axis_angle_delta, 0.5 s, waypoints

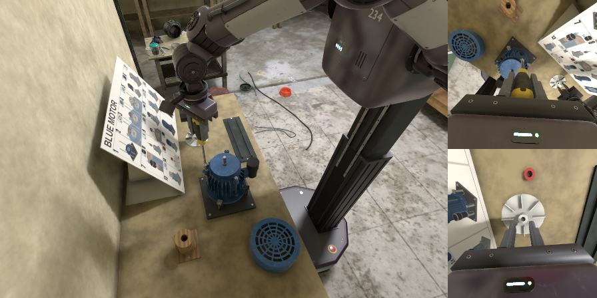R 534 -337 65, 1 0 -100, -100 1 -1, 26. L 542 -2 360, 1 1 -100, 56 -83 0, 32. Base. Camera 577 473 821, -14 -65 -75, -97 25 -3

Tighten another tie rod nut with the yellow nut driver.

right position: 0.0 0.0 0.0
left position: 0.1 -0.1 0.0; rotation: 0.01 0.01 -1.00 6.0; gripper: 0.0
base: 0.0 0.0 0.0
